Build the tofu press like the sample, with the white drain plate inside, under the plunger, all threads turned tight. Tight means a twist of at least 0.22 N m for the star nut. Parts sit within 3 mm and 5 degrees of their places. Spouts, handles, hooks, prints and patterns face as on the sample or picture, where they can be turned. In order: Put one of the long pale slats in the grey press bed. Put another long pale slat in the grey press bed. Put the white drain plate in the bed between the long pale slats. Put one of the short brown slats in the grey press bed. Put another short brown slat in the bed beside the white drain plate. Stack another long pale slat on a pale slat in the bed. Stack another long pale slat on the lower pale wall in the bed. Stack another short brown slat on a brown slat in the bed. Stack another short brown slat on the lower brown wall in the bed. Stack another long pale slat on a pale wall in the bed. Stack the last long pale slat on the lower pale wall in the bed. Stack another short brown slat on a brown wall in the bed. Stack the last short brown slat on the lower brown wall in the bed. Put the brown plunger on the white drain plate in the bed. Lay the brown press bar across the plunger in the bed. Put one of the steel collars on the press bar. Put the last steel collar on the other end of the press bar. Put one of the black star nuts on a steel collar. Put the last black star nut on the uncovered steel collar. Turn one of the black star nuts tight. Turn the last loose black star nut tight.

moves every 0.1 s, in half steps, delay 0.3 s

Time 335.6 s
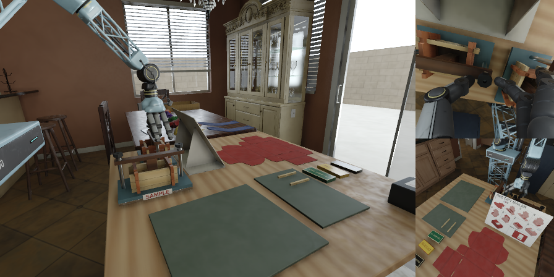C517 R436566491501600499562499421042t500466676i530612667m500531678r470617663e373416435

R500498500500394500500i500501499
R500500498498394500500i500502498
R500500500498394500500
R500500500500392502500r500501500e543494478
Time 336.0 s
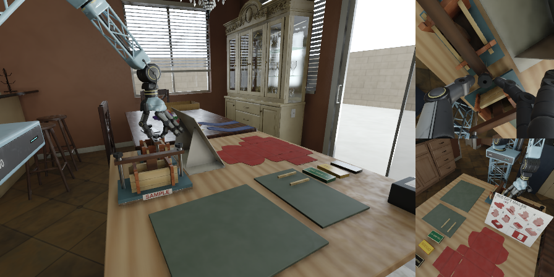C517 R436566491501600500600499494042t500466676i530623659m500531678r470624657e385412429

R500498498500390502500i500503497
R502500499500390500500
R500500500498390500500
R500500498498390500500
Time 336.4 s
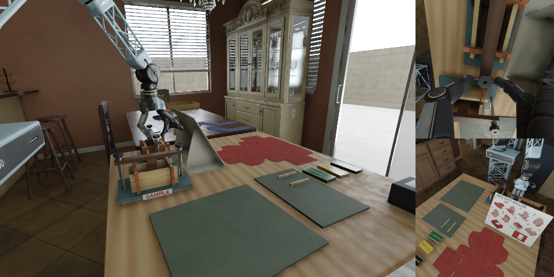C517 R435566491501600500582500558042t500466676i530623659m500531678r470624657e392411425

R500500500498390501500
R500500498500390502500
R500500500500390500500
R500500500500390500500
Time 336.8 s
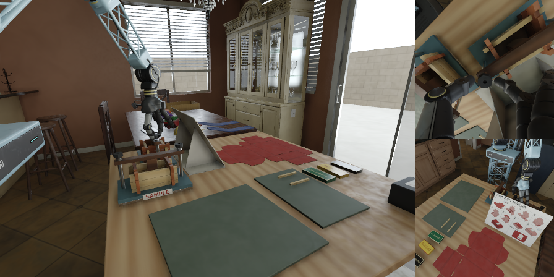C517 R436566491501600499516501599042t500466676i530623659m500531678r470625657e401410421

R500500500498390500500
R502500499498392501500
R500500498498394501500
R502500500500396500500
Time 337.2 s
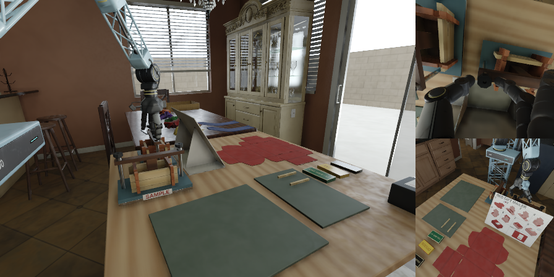C517 R435566491501600500441501581042t500466676i530622659m500531678r470625657e411411416

R500500500500396500500e540512479
R500500500498396500500
R500500500498396501500
R500500500500396502500
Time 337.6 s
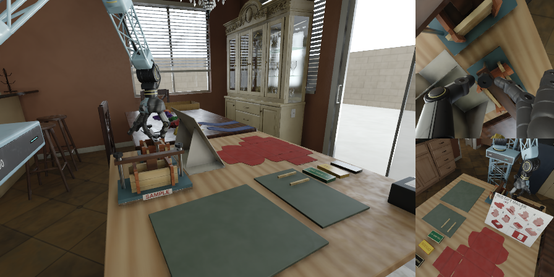C517 R436566491501600500400501508042t500466676i530622659m500531678r470625657e423414410

R500502498500398502500
R498500500500408500500
R500500500500426500500
R500500500500442500500
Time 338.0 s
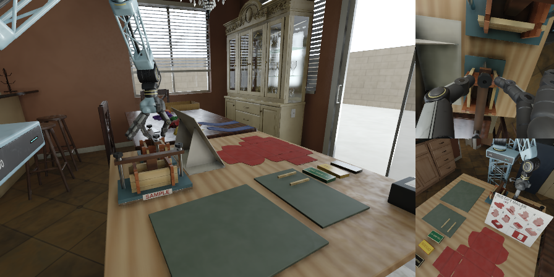C517 R436566491500600500421500438042t500466676i530622659m500531678r470625657e433418405

R500500498500454500500
R500502500500470500500
R500500500500486500500
hold
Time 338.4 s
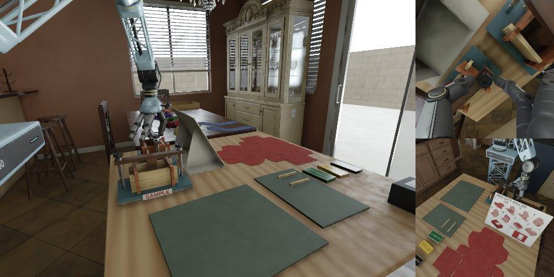C517 R436566491501600500462500408042t500466676i530622659m500531678r470625657e439421403

hold
hold
R500498500500502500500t500503500i500502498m500496500
R500498500500504500500t500505500m500494500
